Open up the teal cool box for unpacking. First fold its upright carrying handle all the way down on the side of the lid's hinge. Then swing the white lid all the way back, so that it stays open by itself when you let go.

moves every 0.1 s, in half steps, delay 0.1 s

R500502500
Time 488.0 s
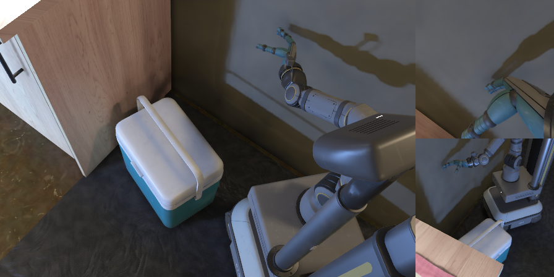C561 R564723460427507568569509572080t513490603i518589604m503590605e612680350

R500508500
R500520500e500518500
R500540502e500536500
R500556502e500550500
R500564502e496552504
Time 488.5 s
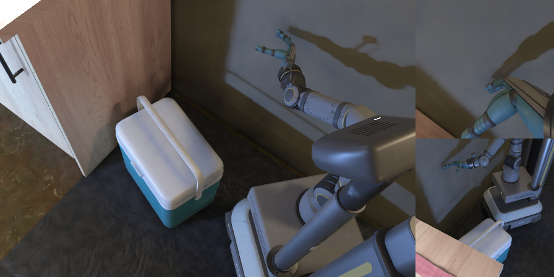C561 R564727461427507568569509572080t513490603i518589604m503590605e612685351

R502560500e498550502
R502554500e500548500
R500546500e502548498
R500536500e507548491
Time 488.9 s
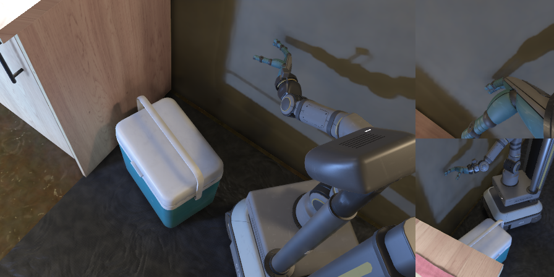C561 R564737460427507568569509572080t513490603i518589604m503590605e611694351

hold
hold
hold
hold
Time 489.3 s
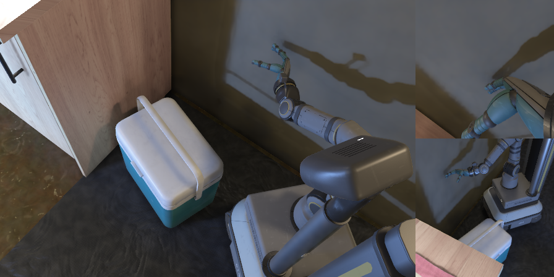C561 R564740460427507568569509572080t513490603i518589604m503590605e612698350

hold
R484506500498498496500t500501501i500499501m500498500
R464512500495498493500t500507501i500493501m500493500
R435520496490494487500t500511501i500488501m500488500
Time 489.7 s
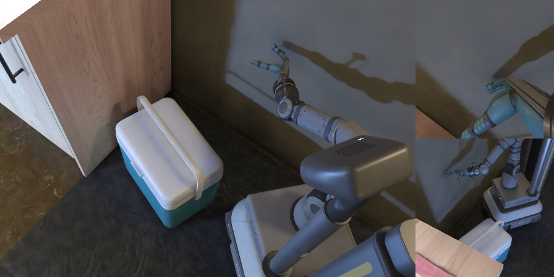C561 R562741460427510568568509572080t513492604i518586605m503587605e611698351

R414530488486492484500t500508501
R400538476484490480500t500506500m500495500
R397546464483490476500i500500499m500497500
R402552451483490472500t500504500
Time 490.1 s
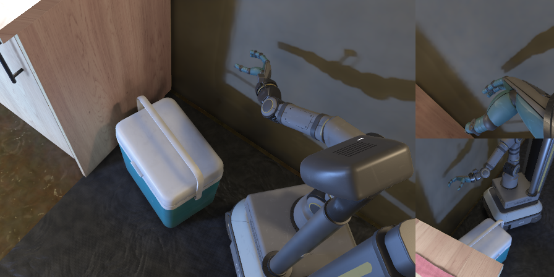C561 R545747457426525562566507575063t513501604i518577605m503578605e606698355

R409558442481490472500t500509501i500496501m500496500
R416560433481492472500t499500500i500499500m500499500
R423562429481492472500t500498500i500501500m500501500
R428564422482492470500i500502499
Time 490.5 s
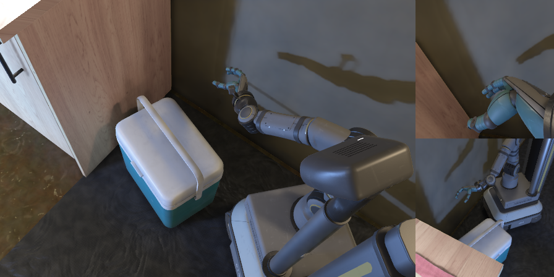C561 R529758445429544555563505578059t512504605i518575606m503576605e600698358

R434566419482490470500m500501500
R440568417482492470500
R442570416480492470500
R444572418480492470500
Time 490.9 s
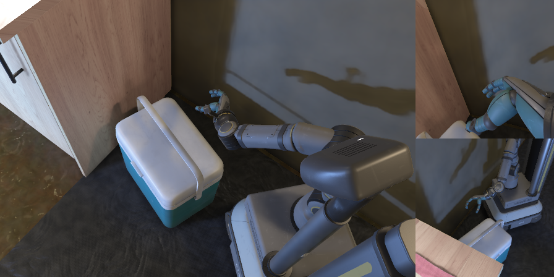C561 R516772428438565544559502581062t513502605i518577605m503577605e593700360

R444572420482492470500
R447570424482492470500
R447568430482492470500
R453560443483492474500
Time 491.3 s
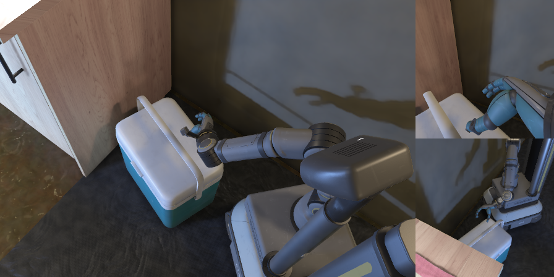C561 R507785414450580533555500583062t513502605i518577605m503577605e582704364

R459552457487494477500
R469538474490496483500
R476526483493496489500
R487514491
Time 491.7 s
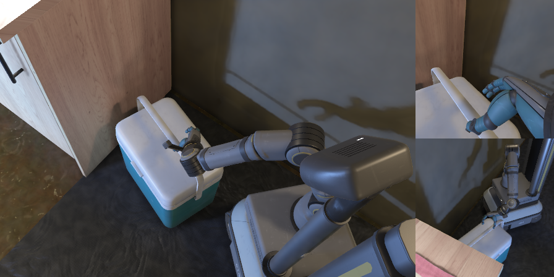C561 R502791409457586527553500585062t513502605i518577605m503577605e574709366

hold
R500502500500500500500
R500502502
hold
R500504502t500502500i500496500m500497500
R496508504t500504500i500494500m500495500
R493516509i500494500m500495500
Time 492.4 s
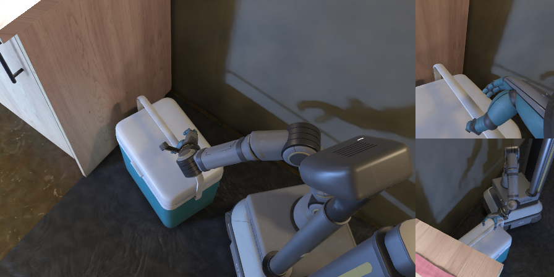C561 R501792409458587527553500585058t513503605i518574605m503575605e573709367

R487524512t500504500i500494500m500495500
R485530512t500504500i500494500m500495500
R487528510t500504500i500494500m500495500
R491524507t500504500i500495500m500495500
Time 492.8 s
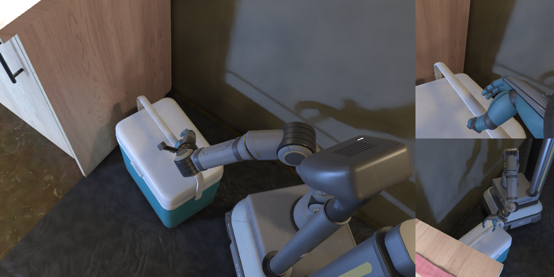C561 R499796411458587527553500585048t513507605i518567605m504569605e569712368

R493518505t500504500i500495500m500495500
R495512505t500504500i500496500m500495500
R501508506t500504500i500496500m500495500
R509506507498500502500t500504500i500496500m500495500
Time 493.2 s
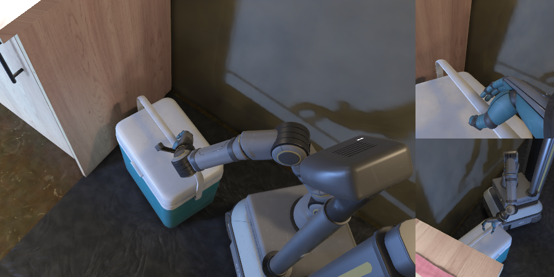C561 R497799412458587527553500585038t513512605i518562605m504563605e568714369

R518504512496502504500t500505500i500496500m500495500
R524504515495502507500t500505500i500496500m500495500
R531506523493504507500t500505500i500496500m500495500
R535508526491504509500t500505500i500496500m500495500
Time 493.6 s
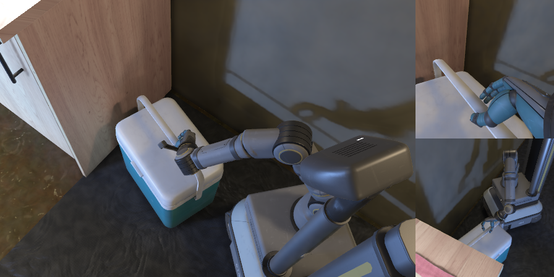C561 R500799414456586525554503584028t513517605i518557605m504557605e571712370

R544512533489506511500t500501500i500498500m500495500e528482501
R551516536489506511500i500501500m500495500
R557524540489506511500m500495500
R561532543488506514500t500503500i500499500m500499500
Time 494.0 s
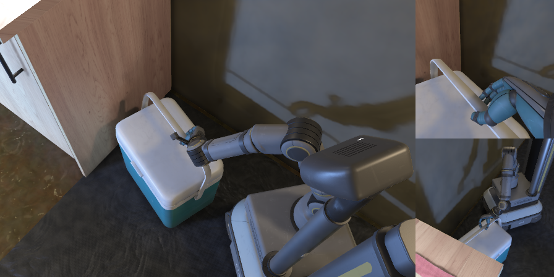C561 R508801419451584521556512582024t513517605i518557605m504552605e576709370

R566542547486508514500t500507499i500496499m500500499
R566552549486508514500t500510498i500494499m500499499
R566562549485508512500t500505499i500496499m500500499
R562572547485508512500t500504499i500495499m500498499
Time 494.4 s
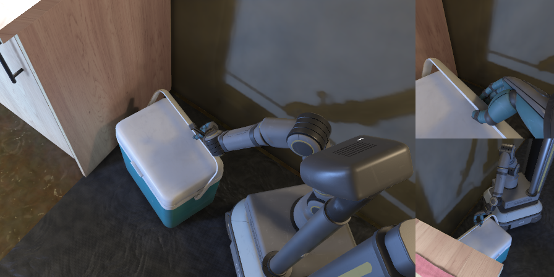C561 R520809428444581517558524578018t513522604i518556605m504551605e579709374

R557582542487510512500t500504499i500494498
R551588536487510510500t500504499i500494499
R542594531487510510500m500499500
R533596524489508507500t500503499
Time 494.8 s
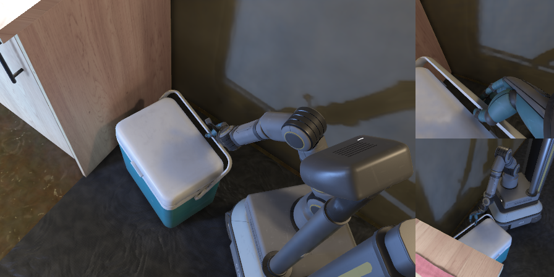C561 R530823435440579513561534572013t513525603i518553605m504549604e575715382

R526594517491508505500t500504499m500499500
R516588512493508505500t500505499i500496499
R509580507493506505500t500505499i500495498
R502568504494504503500m500499500
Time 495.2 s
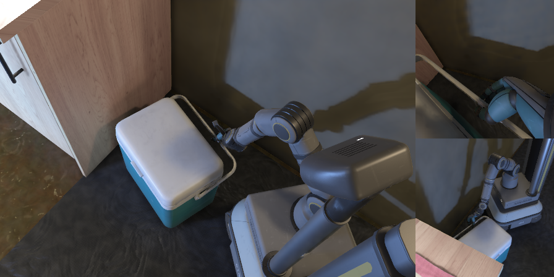C561 R534841438437577511563541566007t513530602i518551605m504548604e573725393

R500542500t500503500i499494499m500498500
R498520500500502500500
Rt500502500m500498500
Rt500503499i500494498m500497499
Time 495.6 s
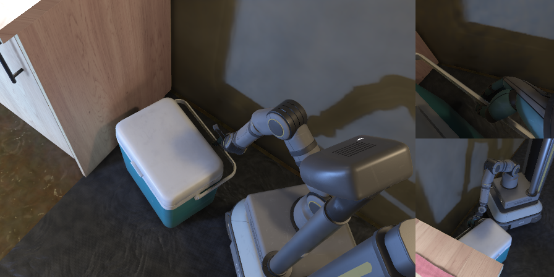C561 R535847439437577511564542564003t513532602i517550605m504546604e572729396

Rt500504499i500493498
R500504500
R500510500m500499500
R500514500t500502500
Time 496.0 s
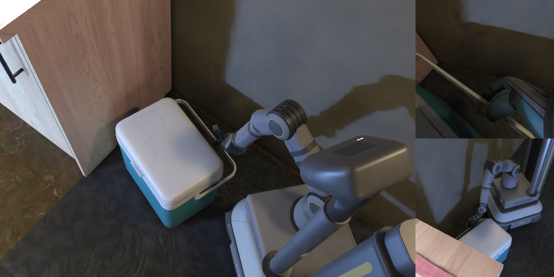C561 R534847439437577512564542564001t513533602i518550605m504544603e572730396

R498520498498502502500t500499501i500496499m500500501
R498522498t500498501i500497499m500501501
R498522498
R498516498t500500499i500496499
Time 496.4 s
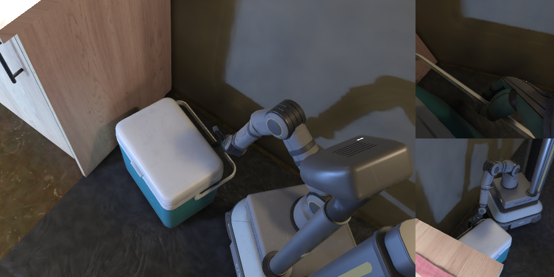C561 R534851439437577512564543563002t513532603i518550605m504544604e572733398

Rt500502500i499495499m500499500
Rt500503499i499494498
Rt500503499i499493498
Rt500504498m500499499
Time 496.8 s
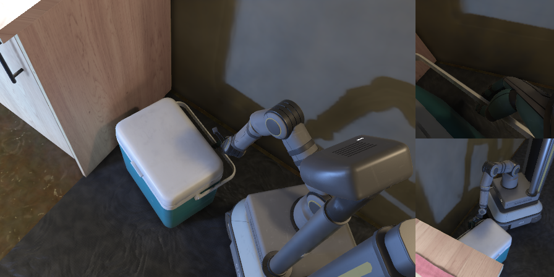C561 R534852438437577512564543563000t513534602i517549605m504543604e571734398

R500502500t500503499
Rt500504499i500492497m500498499
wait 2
Ri500493498
Rt500503499i500494498
Rt500501499i500498499
R500500500t500499500i499500500m500501500
Rt500499500i500501500m500502500
Rt500498500i500501500m500503500
Rt500497500i500502499m500503500
Rt500494501i500505500m500507501
Rt500487502i500512500m500514502
